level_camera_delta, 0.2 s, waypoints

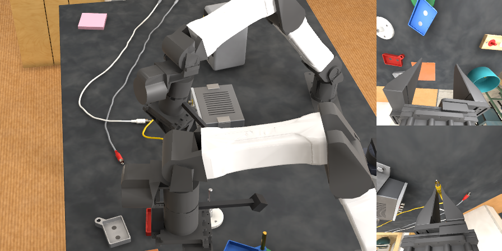R -13 975 1041, -21 97 12, -61 -3 -79, 10. L 41 908 684, 0 100 0, 5 0 -100, 75. Camera 1023, 1 66 75, 100 -1 0

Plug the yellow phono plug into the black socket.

R488498522500485501490 L500500500
